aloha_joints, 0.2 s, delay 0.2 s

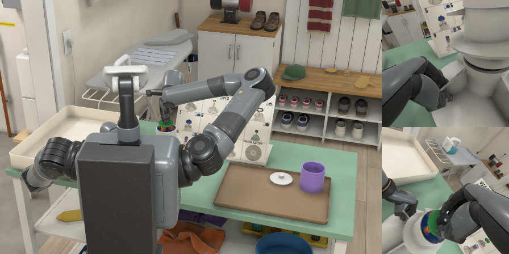R joints 118 64 -106 121 76 -52 76, 569 -39 256, -1 1 -100, 97 23 -1, 21, tips 16 28 123, 25 65 125, 6 66 124, -13 42 57. L joints 31 38 -39 102 53 -54 37, 597 38 38, -16 -44 -88, -94 34 0, 0, tips 17 -38 123, 24 -54 124, 6 -54 124, -13 -54 120. Torso joints 611. Base. Camera -1220 -272 1161, 88 7 -46, 8 -100 1
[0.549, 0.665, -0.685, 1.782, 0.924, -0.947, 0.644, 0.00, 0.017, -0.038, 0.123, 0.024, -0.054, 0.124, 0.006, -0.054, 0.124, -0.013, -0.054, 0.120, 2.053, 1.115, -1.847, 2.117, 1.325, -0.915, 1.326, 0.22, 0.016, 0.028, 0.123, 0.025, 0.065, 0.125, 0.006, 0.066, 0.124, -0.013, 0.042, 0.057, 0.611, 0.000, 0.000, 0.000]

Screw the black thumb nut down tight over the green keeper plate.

[0.551, 0.662, -0.688, 1.776, 0.923, -0.948, 0.644, 0.00, 0.024, -0.077, 0.101, 0.022, -0.029, 0.111, 0.006, -0.042, 0.117, -0.013, -0.049, 0.117, 2.144, 0.799, -1.854, 1.924, 1.532, -1.440, 2.136, 0.06, 0.019, 0.047, 0.118, 0.024, 0.052, 0.121, 0.006, 0.057, 0.120, -0.013, 0.042, 0.057, 0.610, 0.000, 0.000, 0.000]
